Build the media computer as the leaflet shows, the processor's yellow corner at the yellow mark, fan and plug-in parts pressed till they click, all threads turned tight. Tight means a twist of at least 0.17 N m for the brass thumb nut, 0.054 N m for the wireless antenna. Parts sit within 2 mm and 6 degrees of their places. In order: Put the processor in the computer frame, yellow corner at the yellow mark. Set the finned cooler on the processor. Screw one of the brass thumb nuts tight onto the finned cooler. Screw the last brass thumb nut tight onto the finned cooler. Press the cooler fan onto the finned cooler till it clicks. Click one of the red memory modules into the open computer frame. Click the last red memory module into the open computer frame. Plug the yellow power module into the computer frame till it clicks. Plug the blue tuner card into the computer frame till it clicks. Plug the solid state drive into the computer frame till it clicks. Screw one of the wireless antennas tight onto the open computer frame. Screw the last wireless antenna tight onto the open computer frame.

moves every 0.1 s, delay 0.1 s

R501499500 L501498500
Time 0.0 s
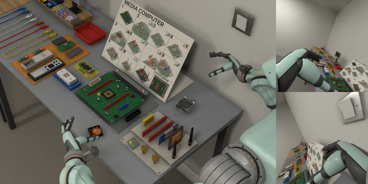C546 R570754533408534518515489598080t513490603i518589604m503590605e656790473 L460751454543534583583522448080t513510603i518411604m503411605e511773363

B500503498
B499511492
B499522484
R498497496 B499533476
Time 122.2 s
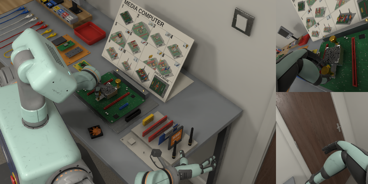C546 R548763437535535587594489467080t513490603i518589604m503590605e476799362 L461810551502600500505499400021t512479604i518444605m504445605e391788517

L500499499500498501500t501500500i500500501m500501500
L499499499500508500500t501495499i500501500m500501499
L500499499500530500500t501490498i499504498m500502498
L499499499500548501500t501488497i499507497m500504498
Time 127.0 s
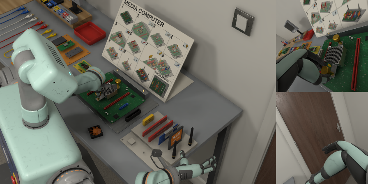C546 R549763437535534587594489467080t513490603i518589604m503590605e476799362 L462810551500600500513500401019t513479605i518446606m503447606e394790516

L500499498500521500500t500491498i499506498m500501499
L500499498500543500500t501487497i499509497m500502498
L499499498499554500500m500504498
L499499498499557500500i500509497
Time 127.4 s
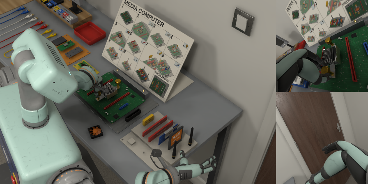C546 R548763437535534587594489467080t513490603i518589604m503590605e476799362 L462810551500600501481501402017t513477604i518447605m503447605e383779526

L499499498499557500500t500489497
L499499498500556500500m501504499
L500499498500551500500i499510497
L500499497499546500500
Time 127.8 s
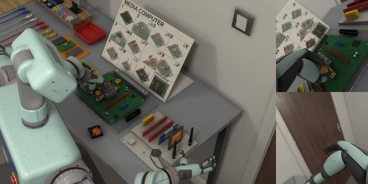C546 R548763437535534587594489467080t513490603i518589604m503590605e476799362 L462811550499600501409499458016t513476604i519447605m503447605e369750540

L499499498499542500500e527441525
L498499501499536500500
L499498502500532500500i499507498m500507497e511495506
L499498501500533499500
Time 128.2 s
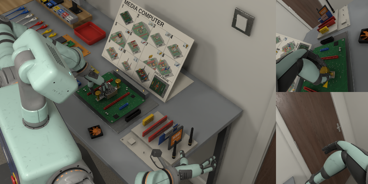C546 R549763437535535587594489467080t513490603i518589604m503590605e477799362 L461811550499600501401499516016t514476604i518448605m504447605e378727549

L498499500499541499500t498489497m500505498
L499499500499550500500
L500499500499555500500
L501499500500557500500
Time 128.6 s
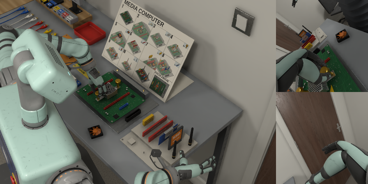C546 R548763437535534587594489467080t513490603i518589604m503590605e477799362 L461811550500600500431500573016t514475604i518447606m503447605e382738550

L500499499500557500500
L500499499500555500500t498491498i499508498m501505498
L501498499500537501500t499496499i500503499m500502499
L501498499500512501500t501500500i500499500m500499500
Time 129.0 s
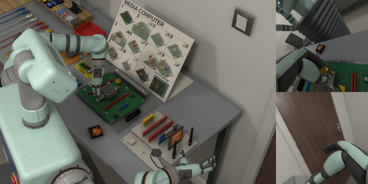C546 R548763437535535587594489467080t513490603i518589604m503590605e477799362 L461811550500600500504500600016t514476604i518448606m503447605e397746553

L501499498501484500500t500501500i500498500
L500499498501460500500t500501500i500498500m500498500
L500498499500448500500t499502500i500498500m500497500
L500498499500445499500t500503500i500497500m500496500
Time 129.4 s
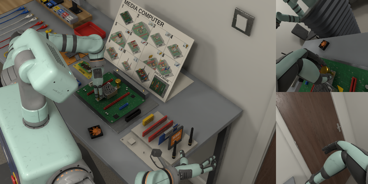C546 R548763437535534587594489467080t513490603i518589604m503590605e477799362 L461811550499600501470499595020t514478605i518445606m503445605e394745552

L500498499500445499500e465475492
L500498499500445500500t500501500i500497500m500497500
L500498499500453500500t499500500
L501498498501463499500
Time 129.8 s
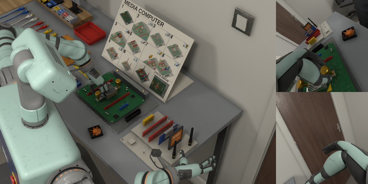C546 R548762437535534587594489467080t513490603i518589604m503590605e476799362 L461811551498600500410498543026t514480605i518442606m503441605e380735549

L500499498501469499500
L501498497499470499500t499500500m501500500
L501498496499466499500e480527488
L500498499501462499500e475548481
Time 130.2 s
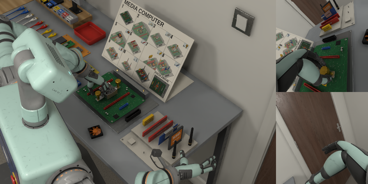C546 R548763437535535587594489467080t513490603i518589604m503590605e476799362 L461811550499600500400499502027t513480605i518441606m503441605e378726549

L499497503502457500500
L500497502501450500500
L500498501501445500500
L500498500502445500500
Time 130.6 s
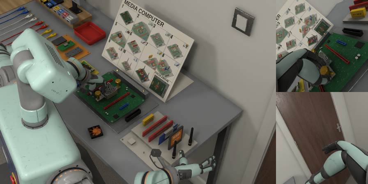C546 R548762437535534587594489467080t513490603i518589604m503590605e477799362 L461811550500600499426499432027t513480605i518441606m504441605e371749541

L500498499501445500500t500495500i500507500m500505500
L500498499501444501500e551574460
L501498499501455502500t500495500i500507500m500505500
L501499497501478502500t501500500m500505500
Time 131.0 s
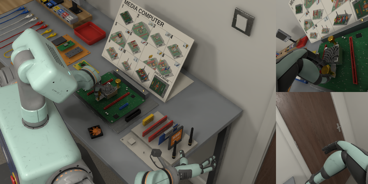C546 R548763437535535587594489467080t513490603i518589604m503590605e477799362 L461810551501600499491499400021t512478605i518445606m504444605e384778528

L500499498501494501500t501500500i499502499m500505500
Lt501497499i499505498m500501499
Lt500492498i499508498m500501499
L500499498500510501500t501487496i500510497m500502498
